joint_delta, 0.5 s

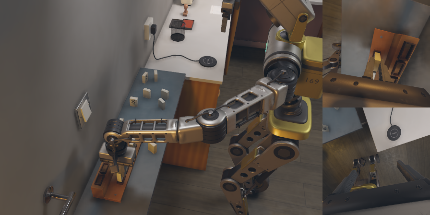R joints 123 61 -89 127 -59 104 -111, 300 -220 281, 0 0 -100, 0 -100 0, 110. L joints 85 56 -95 45 94 -82 84, 507 537 62, 0 0 -100, 99 10 0, 14. Torso joints 422. Camera 171 1117 983, 22 -70 -68, -95 -31 1

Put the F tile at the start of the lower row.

L491498502496501507498494
